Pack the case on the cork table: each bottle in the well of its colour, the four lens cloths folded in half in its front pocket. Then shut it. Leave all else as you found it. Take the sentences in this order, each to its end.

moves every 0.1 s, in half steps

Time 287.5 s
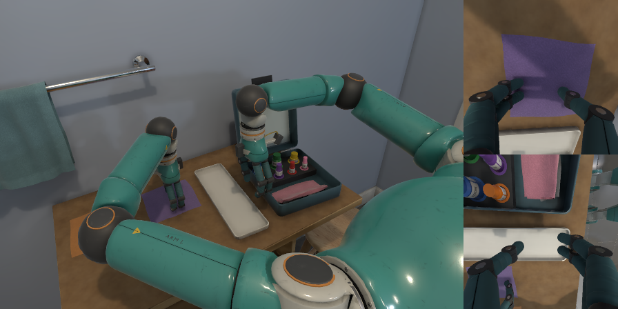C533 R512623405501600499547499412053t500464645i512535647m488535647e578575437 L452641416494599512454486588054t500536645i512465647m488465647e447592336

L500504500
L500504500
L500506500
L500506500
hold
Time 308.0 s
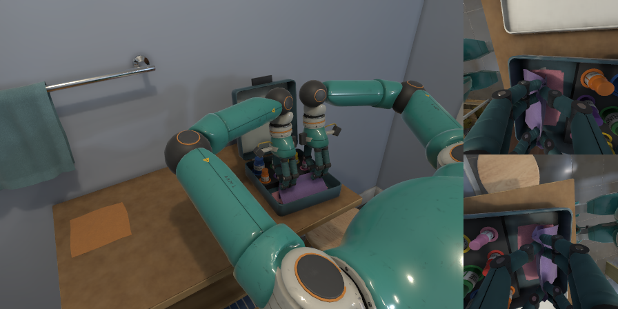C533 R558632426507598482535481408000t500493644i512506646m488506646e626587451 L533632415508598483464519592000t500507643i512494645m488494645e478577371

R497514508511500505500 L497516506511500505500
R497514506511500505500 L497516506511500505500
R499516504511500505500 L497514505511500505500
R499514504508500503500e504496499 L499512504508500503500
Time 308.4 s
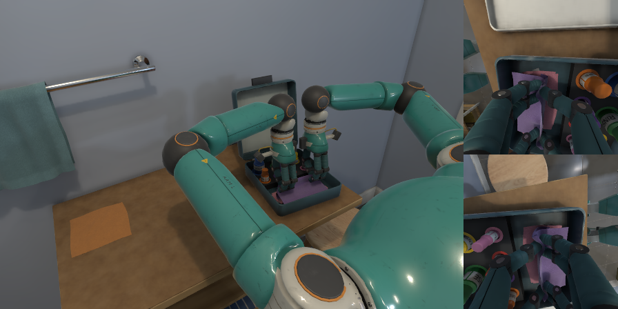C533 R558635427504599491536490407000t500493644i512506646m488506646e627588451 L533635417504599491464510593000t500507643i512494645m488494645e477577371

R499510504504500501500 L498510502504500501500
R500506502502500502500 L500508502502500502500
R500504502 L500504502
hold
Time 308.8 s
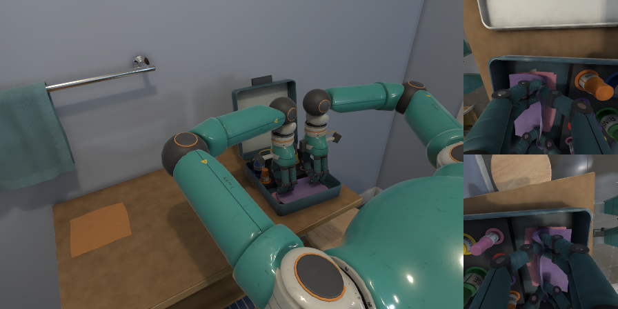C533 R557637428503600493536492407000t500493644i512506646m488506646e628588451 L533637418503600493464507593000t500507643i512494645m488494645e477577371

R500500500
hold
Li500502499
R502500498t500501499i500500499m500499499 L500500498t500499500i500499500m500500499
R501500496t500497500i500503500m500503500 L501500496t500504502i500496501m500496501
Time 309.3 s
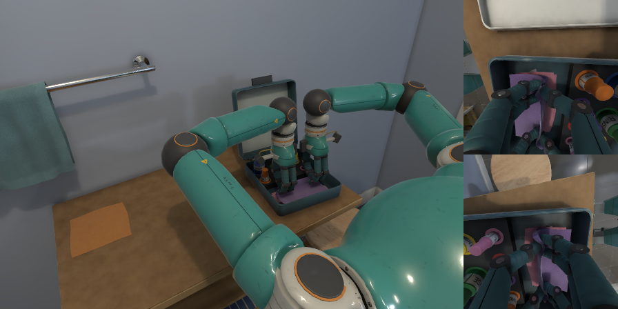C533 R558637428503600493536492407000t500493644i512506645m488506645e628588451 L532637417503600493464507593000t500507644i512493645m488493645e477577371

R501500496t500486501i500513501m500513501 L501500496t500514502i500487501m500487501
R501500496t500486501i500514501m500514501 L501500496t500514501i500487501m500487501
R502498498t500490501i500510501 L502498498t500510501
R500494500 L502494500t500504500
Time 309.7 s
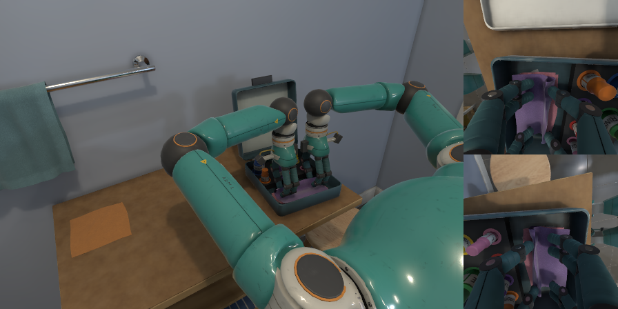C533 R558637427503600493536492407022t500480645i512519647m488519646e628588450 L533637417503600493464507593023t500520645i512481646m488481646e476577370

R498490502 L500490502
R498486502 L498488502
R497484505 L497484505
R497482506 L497482506
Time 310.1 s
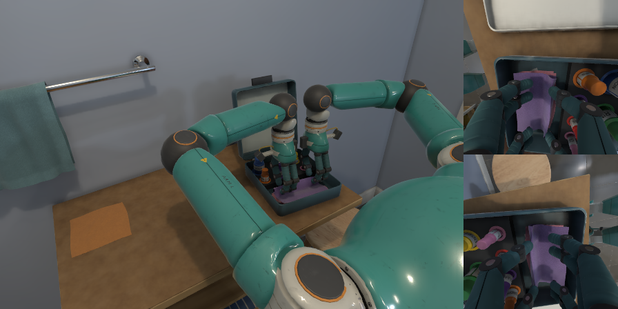C533 R557634428503600493536492407024t500479645i512520647m488520646e627586450 L532634417503600493464507593024t500521645i512480647m488480646e477576370

R497482506 L497480508
R497480508 L497480508
R497478506 L499480506
R499480504 L499480504
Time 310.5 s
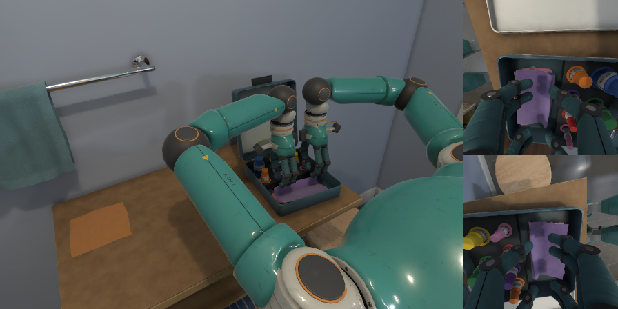C533 R557629429503600493536492407024t500479645i512520647m488520646e627585450 L532629419503600493464507593024t500521645i512480647m488480646e478574370

R498488502 L498488502
hold
L500500500
hold
Rt500504500i500496500m500496500 Lt500496500i500504500m500504500
R502502500502500502500i500495500 L502502500502500500500i500505500
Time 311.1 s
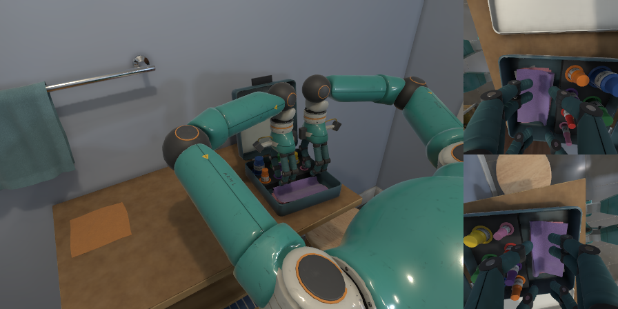C533 R557628429503600493536492407022t500480645i512519647m488520646e626584450 L532628419503600493464507593023t500520645i512480647m488481646e478573370

R502506498506500501500t500504500i500495500m500496500 L502506500506498501500t500496500i500505500m500504500
R501510496508498503500t500504500i500495500m500495500 L504508497508498503500t500496500i500505500m500504500
R499512494509498505500t500504500i500495500 L506510497511500505500t500496500i500505500m500504500
R501514494511498507500t500504500i500495500m500495500 L506512499511500505500t500496500i500505500m500504500
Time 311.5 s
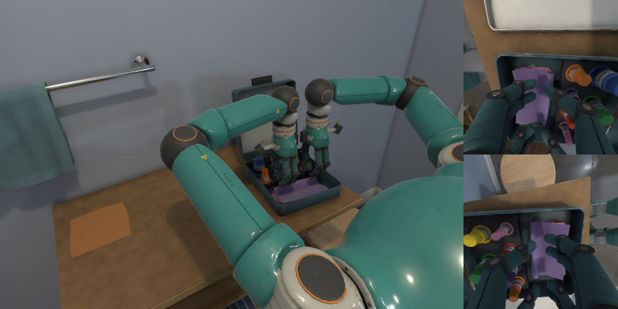C533 R557630429500600499537499407011t500485645i512513647m488514646e627584450 L533630419501600499463501593012t500515645i512487647m488486646e477573370

R503514494513498504500t500504500i500494500m500495500 L506514499513498504500t500496500i500505500m500504500
R501514494513500504500t500504500i500494500m500495500 L506516499513498506500t500496500i500505500m500504500
R499516492513498506500t500504500i500494500m500495500 L506514499513498506500t500496500i500505500m500504500
R501518494511498505500t500504500m500495500 L506516499511498505500t500496500i500505500m500505500
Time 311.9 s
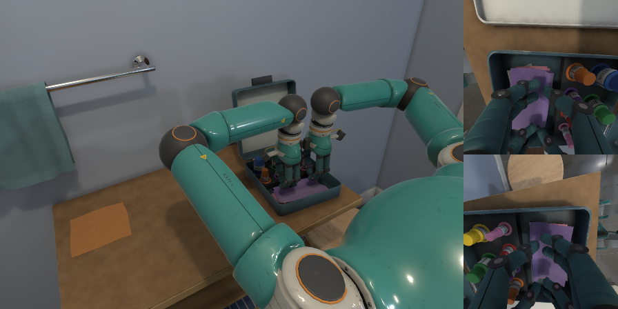C533 R557633428496600509538509408000t500490645i512506647m488509647e628585450 L534633419496600509462491592002t500510645i512492647m488490646e477573369

R501518496508500503500t500504500m500495500 L504518497508498503500t500496500m500505500e498500498
R499522496t500501499i500498499m500499499 L502522498504500501500t500499500i500501500m500501500
R500524498502500502500t500504498i500496498m500496498e500506500 L502522500t500497499i500504499m500502499
R502520500t500507497i500494497m500495498e504502499 L502520500t500494497i500506497m500505498
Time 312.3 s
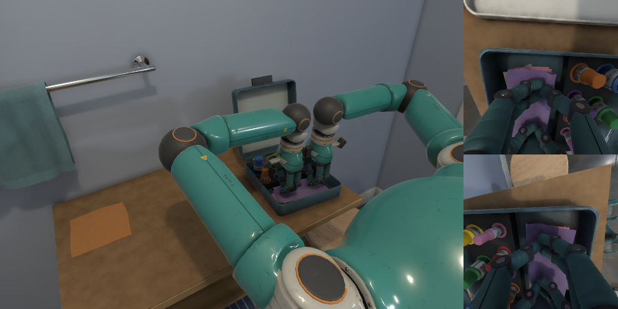C533 R557638427495599513538514408000t500493645i512504646m488505646e627587450 L534638419495599513462486591000t500507645i512495647m488494646e476574370

R502514502 L500514500t500493497i500506497m500505498
Rt500503499i500497499m500498500 L500508500502500500500i500505498
Rt500501500i500499500m500499500 Lt500499500i500501500m500499500
Rm500500499 Lm500499500
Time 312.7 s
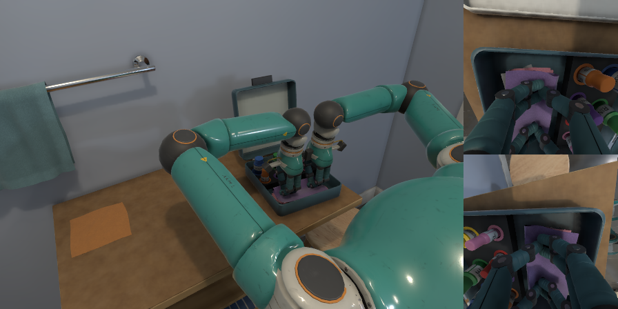C533 R557640427495599513538514408000t500494645i512503646m488504646e628587450 L534640419495599513462486591000t500505645i512497646m488495646e476575370

Ri500498499m500500499 Lm500501500
Rt500503498i500497498m500498499 Lt500497499i500503499
Rt500506497i500495497m500496498 Lt500494497i500506497m500504498
R500502500i500495498 Lm500504498
Rt500505498m500496499
R500502500 L500502500i500505498
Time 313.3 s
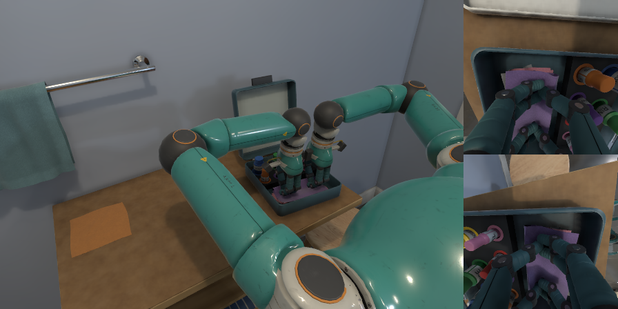C533 R557640427494599513538514408000t500495644i512503646m488504646e628587450 L534640419495599513462486591000t500504644i512497646m488496645e476575370

Lt500498499i500502499m500502500
R500502500 L500502500t500499500i500501500m500500501
L500502500t500499500
R500502500i500494498 Lt500497499i500503499m500502499
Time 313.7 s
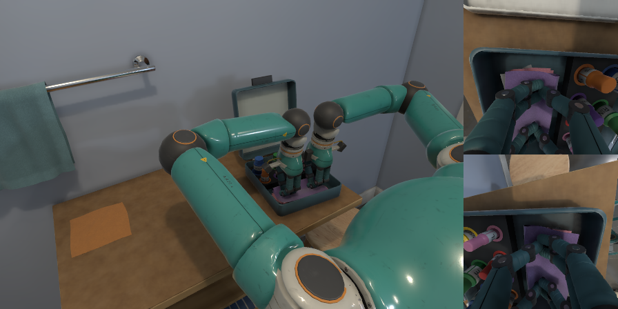C533 R557641427494599513538514408000t500495644i512502646m488503646e628587450 L534640419495599513462486591000t500505645i512497646m488495646e476575370

L500502500t500494497i500506497m500505497
hold
Lm500504498
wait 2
R500502500
hold
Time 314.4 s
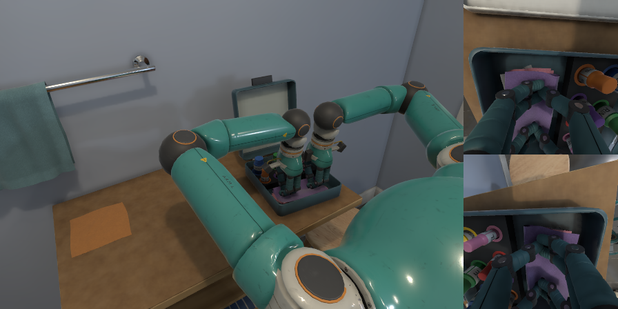C533 R557641427495599513538514408000t500495644i512502646m488503646e628588450 L534640419495599513462486591000t500504644i512498646m488497645e476576370

R500502500 L500502500
hold
R498502500 L500502500
L500502502
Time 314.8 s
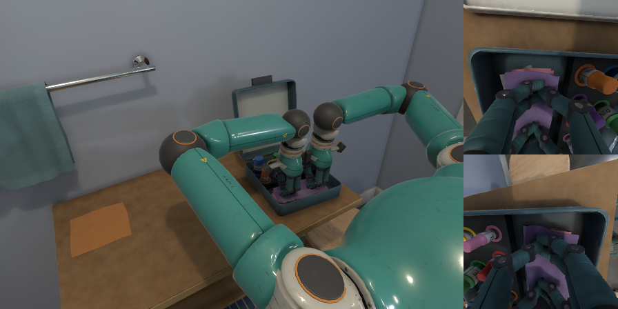C533 R557641427494599513538514408000t500495644i512502646m488503646e628588451 L534641419495599513462486591000t500504644i512498646m488497645e476576370

R500502500
L500502500
R500502502 L500502500
L498502500
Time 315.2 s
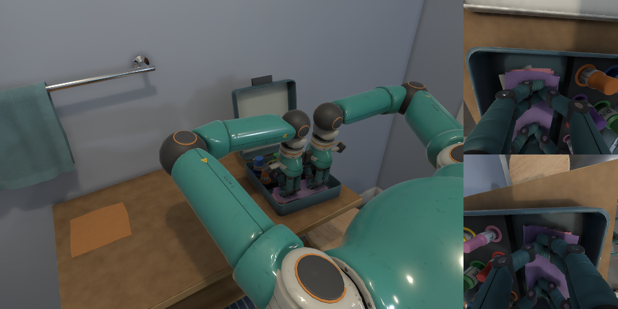C533 R557641427494599513538514409000t500495644i512502646m488503646e628588451 L534641419495599513462486591000t500504644i512498646m488497645e476576370

R500502500 L498502500
L500502500
L500502500i500505498
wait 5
R500498500 L500500500
R500496502 L500496502
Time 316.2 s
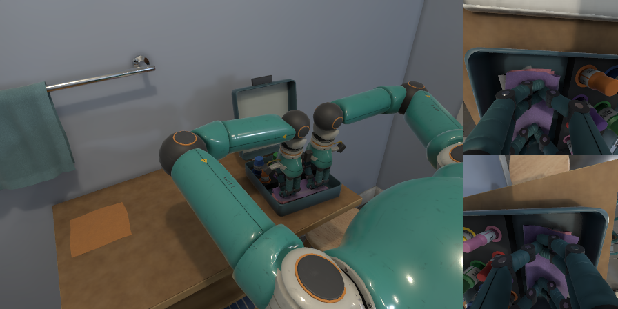C533 R557641427495599513538514408000t500495644i512502646m488503646e628588451 L534641419495599513462486591000t500504644i512498646m488497645e476576370

R499498504 L499496504
R497500505 L499498504
R497500506 L499500504
R497500506 L499502506
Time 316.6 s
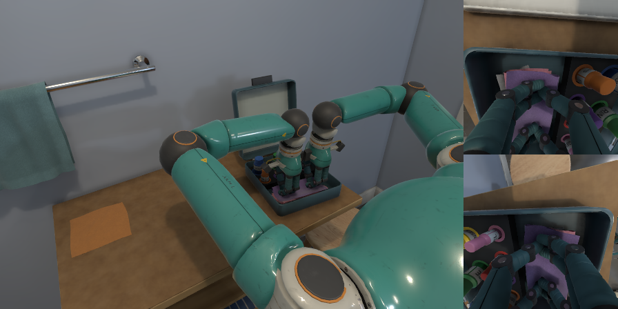C533 R556641428495599513538514408000t500495644i512502646m488503646e628588451 L534641420495599513462486591000t500504644i512498646m488497645e476576370

R497500506 L497502506
R497500506 L497500505
R497500506 L497500505
R497500506 L499500506
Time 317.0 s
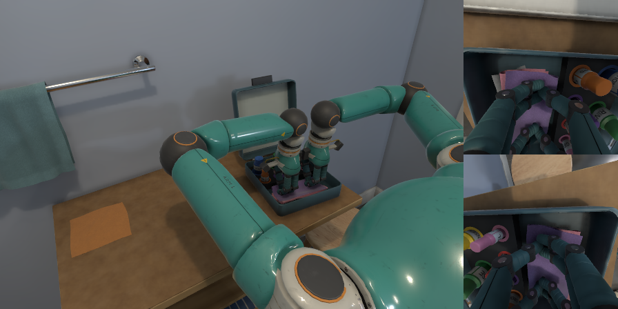C533 R556641430495599513538514408000t500495644i512502646m488503646e628588451 L533641421495599513462486591000t500504644i512498646m488497645e476576370

R497500506 L499500506
R497500506 L499500504
L498500502
hold
hold
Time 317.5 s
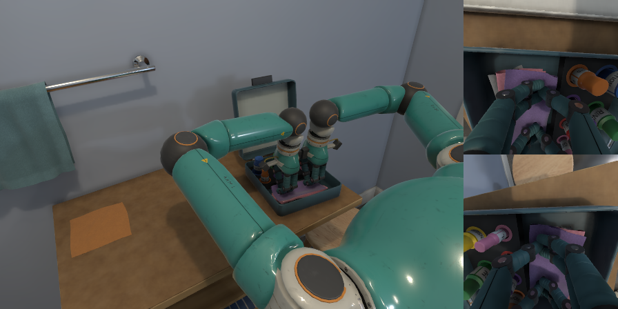C533 R555641431495599513538514408000t500495644i512502646m488503646e628588451 L533641422495599513462486591000t500504644i512498646m488497645e476577370

hold
R500502502 L500500502
R499502504 L499500504
R499502506 L499500504
R497502506 L499500504
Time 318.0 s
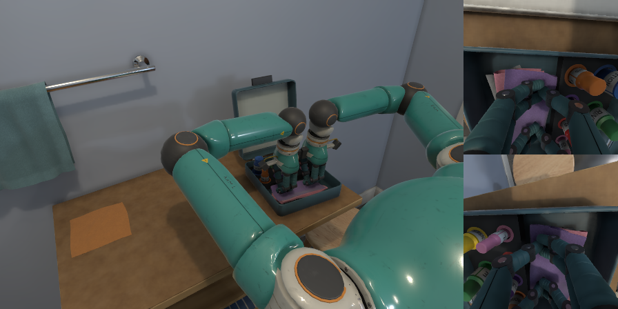C533 R555641432495599513538514408000t500495644i512502646m488503646e628588451 L533641423495599513462486591000t500504644i512498646m488497645e477577370

R497500506 L499500504
R499500504
R499500504 L498500502
R497500506 L499500504
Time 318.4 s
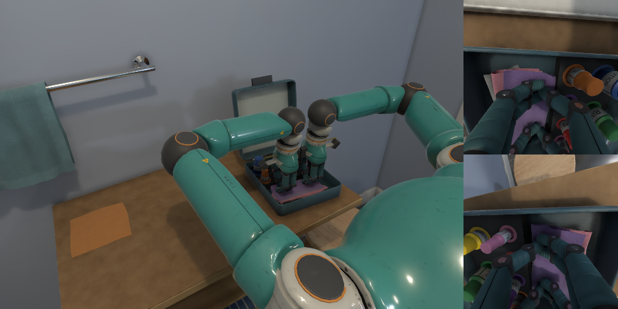C533 R554641433495599513538514408000t500495644i512502646m488503646e628589451 L532641424495599513462486591000t500504644i512498646m488497645e477577370

R497500506 L499500504
R499500504 L499500504
L498500502
hold
hold
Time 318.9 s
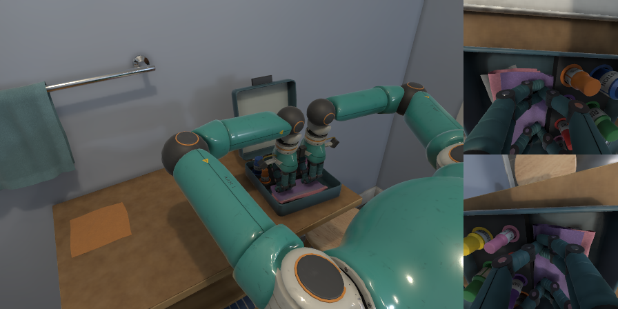C533 R554641434495599513538514408000t500495644i512502646m488503646e628589451 L532641424495599513462486591000t500504644i512498646m488497645e477577371

R500496502 L500496500
R500492500 L500492500
R500488498 L500488500
R500486498 L500484498
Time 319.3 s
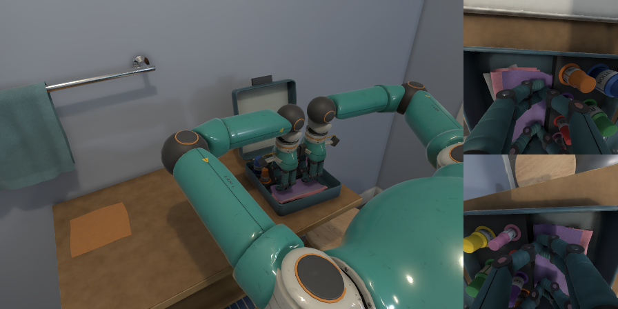C533 R554639433495599513538514408000t500495644i512502646m488503646e628588451 L532639424495599513462486591000t500504644i512498646m488497645e477576370

R500480498 L501480496
R501474496 L501476496
R503470494i500496498 L501472494t500499500i500501499m500500501
R503470494 L503468494
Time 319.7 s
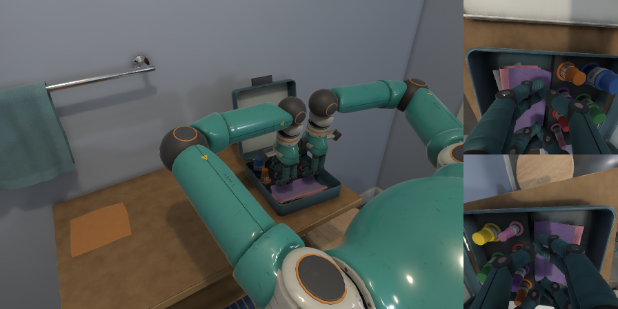C533 R555633432494599513538514408000t500495644i512502646m488503646e628586450 L533633423495599513462486591000t500505645i512497646m488496646e477574370

R501480496 L503478495
Lm500501499
Rt500501500i500500499m500500499
R500500500m500500499
Ri500499499m500499500 L500498500
R500492498m500499500 L499488496
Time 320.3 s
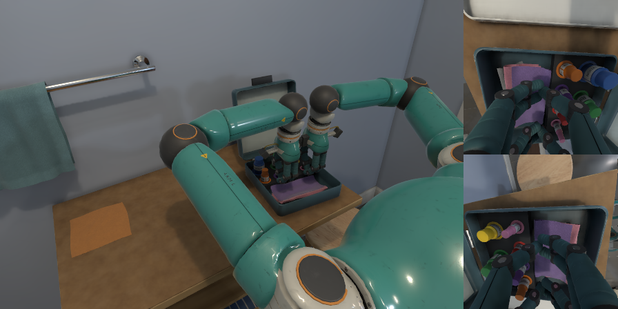C533 R555632432495599513538514408000t500495645i512503646m488504646e627584450 L533631423495599513462486591000t500505645i512497646m488496646e477572369

R499486496 L499474492
R501478494 L496460486
R501474494 L490452483i500501500
R501472494 L477458479498498500500t500507501i500494501m500493501
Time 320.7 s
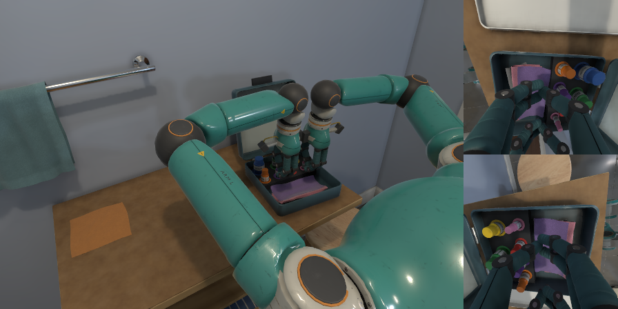C533 R555627431494599513538514409000t500495645i512503646m488504646e627582450 L532623420495599514462486591000t500505645i512497646m488496646e476568367

R501472492 L463468479t500521502i500479502m500480502
R497472490 L448482477500498500500t500527501i500474501m500473501
R492476489e490480497 L436490475500498502500t500524500i500475500m500476500
R488482487500498498500t500493501i500506501m500507501e484484498 L432496475t500514499e457494451
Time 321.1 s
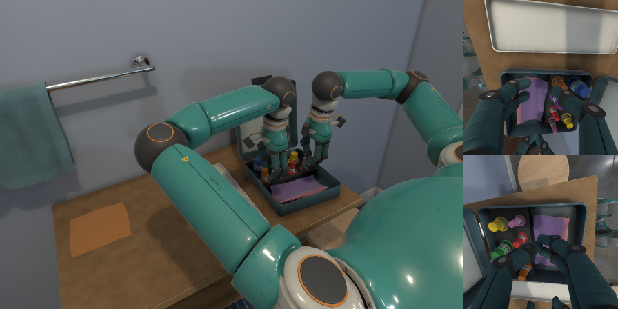C533 R554621429494599513538514408000t500495645i512503646m488504646e625579449 L521619415495599513460486591041t500530646i512473648m488472647e468566359

R488486486t500480501i500521501m500521501 L434496475500498500500i500492499
R484488486498498498500t500476501i500528501m500526501 L434494475500496500500
R478490485t500477500i500525500m500524500 L434494475
R475494483498498500500 L432498479498498500500
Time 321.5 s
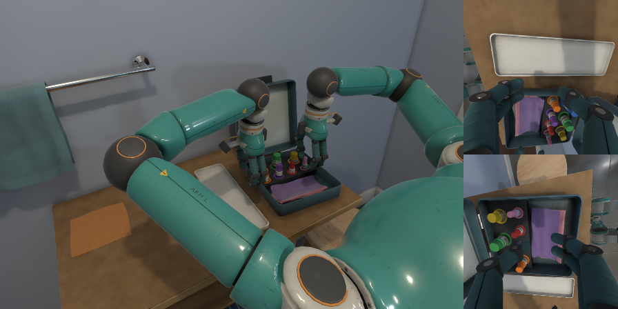C533 R551619426495599512539513409039t500471646i512528647m488528647e619578449 L506617409494599513459485590054t500536646i512465647m488465647e459566348

R475498483498498498500 L433502481498498500500
R473498483 L431506485
R471498482498498498500 L430508489500498502500
R471500482 L430510491
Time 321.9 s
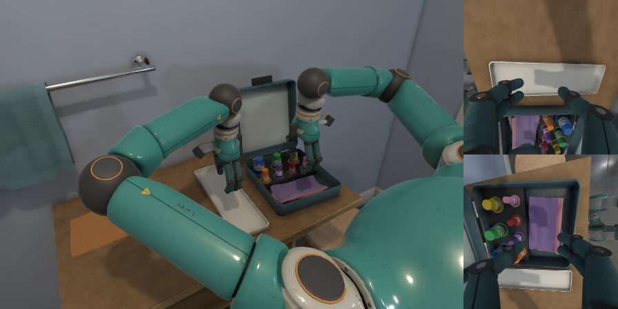C533 R545618422496599510541511409053t500464646i512534647m488535647e612577449 L491618406494599513458486589054t500536646i512465647m488465647e452569338

R473502483496498501500 L432510493500498500500
R474502485 L430512493
R472502486498498498500 L430512491500498500500e487504465
R472502486498498498500 L430512491
